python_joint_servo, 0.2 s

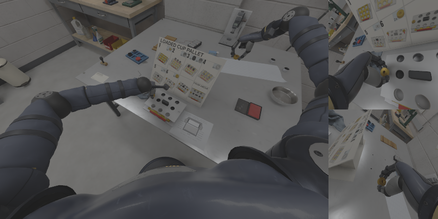R joints 74 67 -61 62 98 -69 -36, 601 -523 984, 0 0 -100, 90 44 0, 23, tips 16 28 124, 24 65 125, 7 67 126, -10 42 56, -22 41 51. L joints 72 17 -95 91 36 -66 73, 564 -25 803, 0 1 -100, -97 23 0, 22, tips 16 -28 124, 23 -65 125, 5 -65 124, -10 -41 59, -21 -40 53. Torso joints 660. Base. Camera 117 -13 1356, 51 -10 -86, -19 -98 0
right.servo_j([1.290, 1.170, -1.056, 1.085, 1.715, -1.202, -0.620])
right.gripper.move(0.023)
right.move_thumb(0.016, 0.028, 0.124)
right.move_index(0.024, 0.065, 0.125)
right.move_middle(0.007, 0.067, 0.126)
right.move_ring(-0.010, 0.042, 0.056)
right.move_little(-0.022, 0.041, 0.051)
left.servo_j([1.250, 0.299, -1.659, 1.584, 0.634, -1.153, 1.280])
left.gripper.move(0.022)
left.move_thumb(0.016, -0.028, 0.124)
left.move_index(0.023, -0.065, 0.125)
left.move_middle(0.005, -0.065, 0.124)
left.move_ring(-0.010, -0.041, 0.059)
left.move_little(-0.021, -0.040, 0.053)
torso.move(0.660)
base.move(0.000, 0.000, 0.000)

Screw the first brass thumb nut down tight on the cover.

right.servo_j([1.291, 1.170, -1.056, 1.086, 1.714, -1.203, -0.619])
right.gripper.move(0.008)
right.move_thumb(0.017, 0.039, 0.121)
right.move_index(0.023, 0.059, 0.124)
right.move_middle(0.006, 0.061, 0.123)
right.move_little(-0.021, 0.041, 0.052)
left.servo_j([1.301, 0.377, -1.702, 1.559, 0.862, -0.832, 0.801])
left.gripper.move(0.007)
left.move_thumb(0.015, -0.043, 0.119)
left.move_index(0.022, -0.058, 0.123)
left.move_middle(0.005, -0.059, 0.122)
left.move_ring(-0.010, -0.042, 0.056)
left.move_little(-0.021, -0.040, 0.052)
